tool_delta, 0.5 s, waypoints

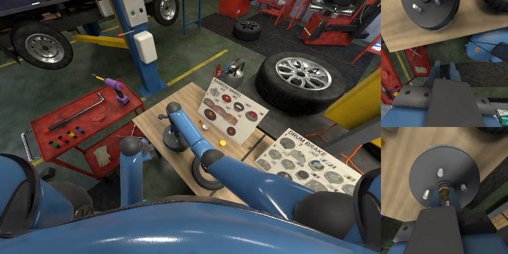R -85 757 438, 0 100 0, -6 0 -100, 23. L -210 673 262, 2 97 25, 33 23 -91, 23. Base. Camera 892, 0 85 53, 100 0 0

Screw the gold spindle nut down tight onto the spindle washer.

R498501500500500539477 L499500500 B500500500
